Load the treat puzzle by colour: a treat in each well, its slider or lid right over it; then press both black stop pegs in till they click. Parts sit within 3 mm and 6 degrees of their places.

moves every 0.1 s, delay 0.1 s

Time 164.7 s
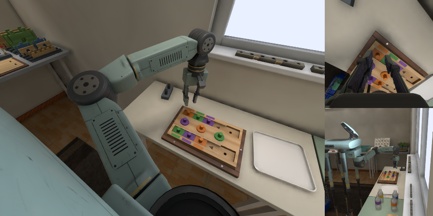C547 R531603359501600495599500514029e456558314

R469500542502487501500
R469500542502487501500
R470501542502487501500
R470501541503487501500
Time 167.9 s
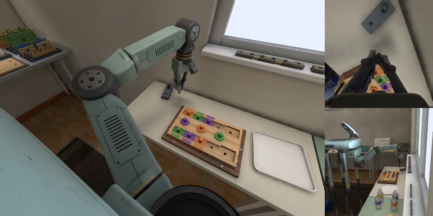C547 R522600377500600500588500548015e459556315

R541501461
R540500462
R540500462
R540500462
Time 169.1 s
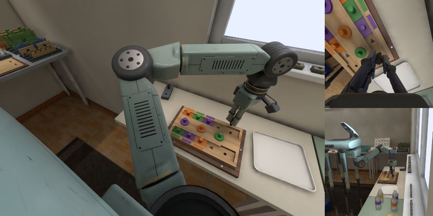C547 R573604326500600500588500548015e482547324

R503521498
R500514500
R500507500
hold
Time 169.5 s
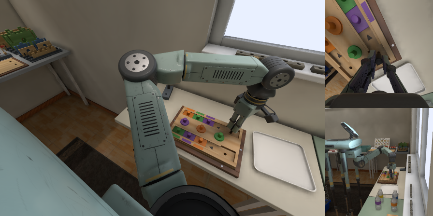C547 R575612325500600500588500548015e484550325

hold
hold
R500502500
R500505500
R500506500
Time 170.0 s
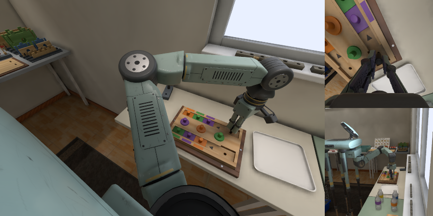C547 R575613325500600500588500548015e484551326

R499507500
R500508500
R500510501
R500511500
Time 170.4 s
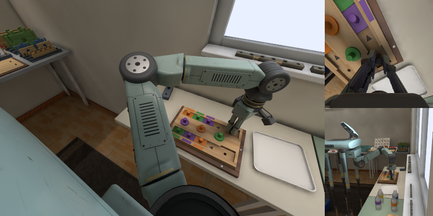C547 R575616325500600500588500548015e484552326

R500511500
hold
R500507501
hold
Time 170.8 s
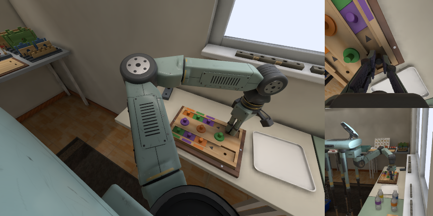C547 R575617325500600500588500548015e485553327

hold
R500503501
R500500501
R500499500
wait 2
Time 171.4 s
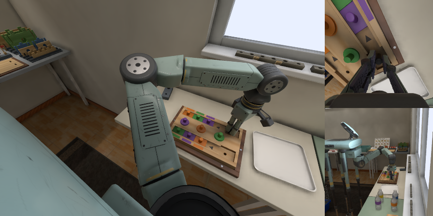C547 R575617325500600500588500548015e484553326

R500499501500500500510
R500499501500500500509
hold
hold
hold
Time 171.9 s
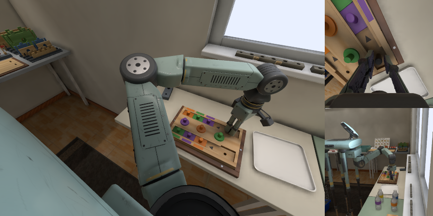C547 R575617325500600500588500548025e484553326

hold
R500491499500500500505
R499480501
R494473507500501500500
R487473516500502501500
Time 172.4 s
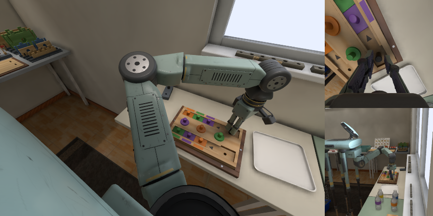C547 R575613325500600500588500548029e484551326

R477482528501505501500
R469494538501508501500
R465500542501509501500
R465501543502508500500
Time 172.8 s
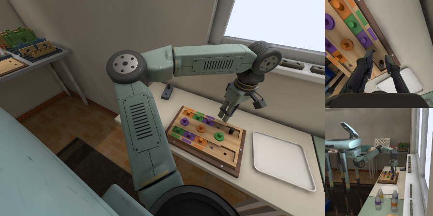C547 R566605337499600501591500541030e477550323

R465501543502508500500
R464501543502508501500
R464501543502508501500
R464500543502508501500
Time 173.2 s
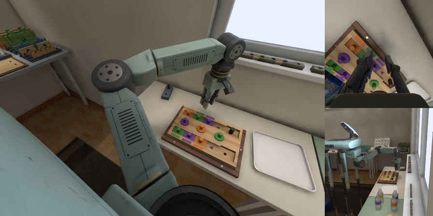C547 R551605356499600503595500530030e468555320

R464500543502508501500
R465500543502508501500
R465500544502508501500
R465500543502508500500
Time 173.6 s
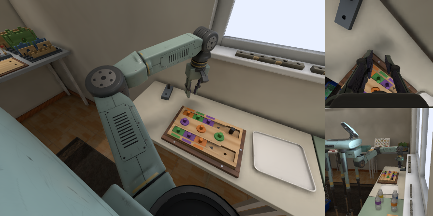C547 R535605375499600505598500518030e464558319

R465500543502508500500
R465501543502508501500
R467502542503509501500
R471505537503508500500
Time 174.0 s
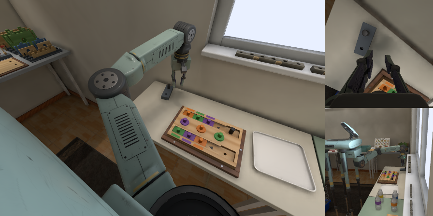C547 R520605394500600506600500506030e465560320

R480512526502505500500
R491518514
R498513505
hold
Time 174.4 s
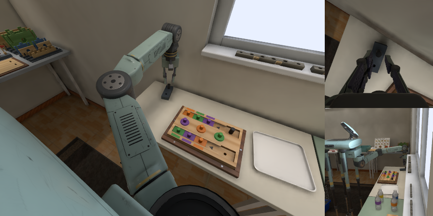C547 R511610405501600508600500498030e467564323

hold
hold
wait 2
R501500500
hold
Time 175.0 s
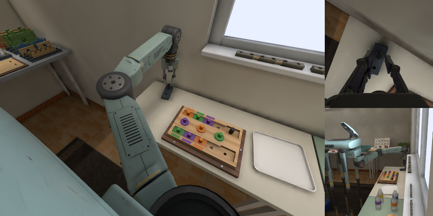C547 R511611406500600509600500498030e467564322

hold
hold
R500511500
R501520500
R501517500
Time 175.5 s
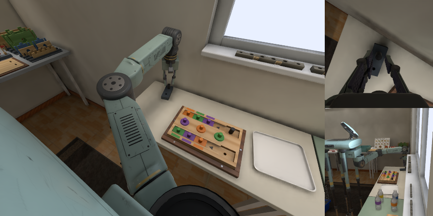C547 R511613406500600509600500498030e467565323

R500507500500500500478
R500502500
hold
R500501500
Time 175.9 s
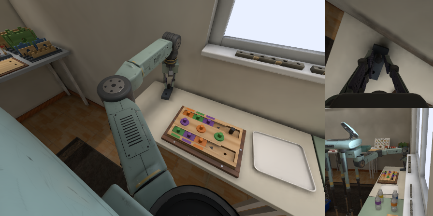C547 R511617406500600509600500498022e466567323

hold
hold
hold
R500492500
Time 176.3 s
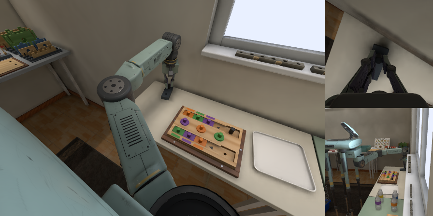C547 R511617406500600509600500498015e466567323

R500482500
R502471497
R505466491
R511469478
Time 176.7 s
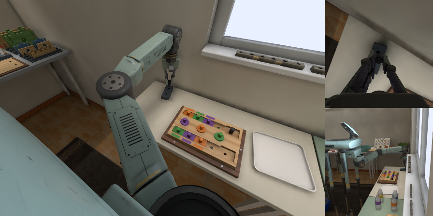C547 R512608405500600509600500498015e467564322

R517477465
R521488456
R523496453
R523500453
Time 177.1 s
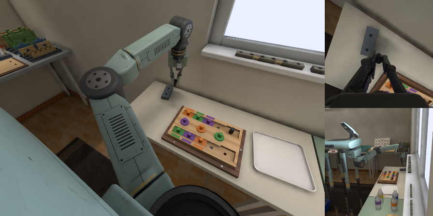C547 R519600389500600510600500498015e461558318

R524501451
R524501452
R524500452
R524500452
